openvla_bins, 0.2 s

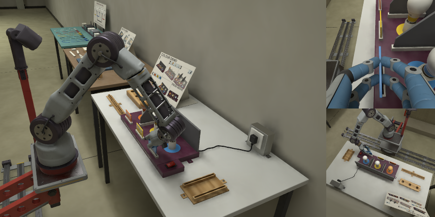R -46 156 1244, -33 32 89, 90 -19 40, 0, tips 18 -7 146, 18 6 146, -18 6 146, -18 -7 146. Camera 807, 2 -89 -46

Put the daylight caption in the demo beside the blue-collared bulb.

128 132 132 128 128 128 1 128 128 128 128 128 128 128 128 128 128 128 128
